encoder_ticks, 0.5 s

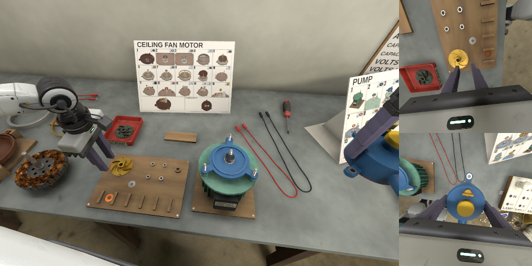R joints 100 56 -84 102 -81 102 -141, 451 -286 261, 0 0 -100, 15 -99 0, 108. L joints 99 79 -115 116 -97 74 -44, 373 386 79, 2 0 -100, -99 -15 -2, 36. Torso joints 373. Base. Head 15 48. Camera 147 20 560, 65 18 -74, 26 -97 0
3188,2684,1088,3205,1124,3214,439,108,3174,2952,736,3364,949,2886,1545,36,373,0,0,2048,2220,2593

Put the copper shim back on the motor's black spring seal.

3192,2682,1090,3204,1127,3220,441,98,3111,3047,715,3551,839,2872,1651,36,373,0,0,2048,2222,2592
